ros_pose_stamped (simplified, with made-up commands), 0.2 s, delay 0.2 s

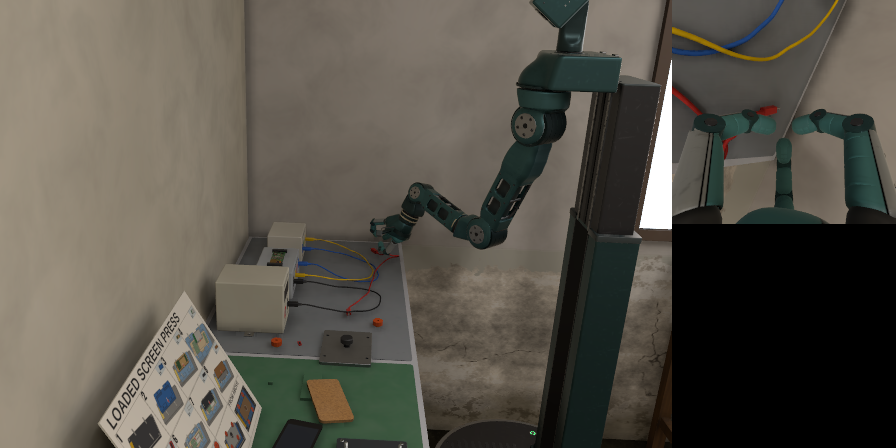R 455 -373 56, 52 -60 -60, 0 -71 71, 21, tips 0 -19 137, 17 10 137, -16 9 136. Base. Camera 489 1625 791, 5 -94 -33, -100 -6 3
pose: {position: {x: 0.4547, y: -0.3732, z: 0.0557}, orientation: {x: 0.889, y: 0.106, z: 0.250, w: 0.369}}
gripper: {position: 0.0209}
thumb: {thumb_x: 0.0000, thumb_y: -0.0189, thumb_z: 0.1368}
index: {index_x: 0.0165, index_y: 0.0095, index_z: 0.1367}
middle: {middle_x: -0.0159, middle_y: 0.0092, middle_z: 0.1364}
base: {forward: 0.0000, left: 0.0000, turn_left: 0.000}

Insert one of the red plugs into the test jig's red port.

pose: {position: {x: 0.4517, y: -0.3708, z: 0.0425}, orientation: {x: 0.930, y: -0.087, z: 0.238, w: 0.268}}
thumb: {thumb_x: 0.0000, thumb_y: -0.0193, thumb_z: 0.1364}
index: {index_x: 0.0172, index_y: 0.0101, index_z: 0.1369}
middle: {middle_x: -0.0160, middle_y: 0.0088, middle_z: 0.1364}
base: {forward: 0.0003, left: 0.0000, turn_left: 0.000}
